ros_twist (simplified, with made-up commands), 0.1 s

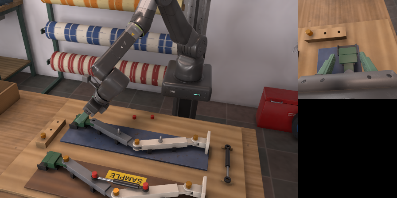R 586 -380 75, -3 -64 -77, -100 5 0, 62. Base. Camera 1377 16 717, -82 -14 -55, -19 98 3

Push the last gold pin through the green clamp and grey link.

twist: {linear: {x: 0.094, y: -0.034, z: 0.062}, angular: {x: -0.14, y: 0.02, z: 0.05}}
gripper: {position: 0.036}
cmd_vel: {linear: {x: 0.000, y: 0.000}, angular: {z: 0.00}}
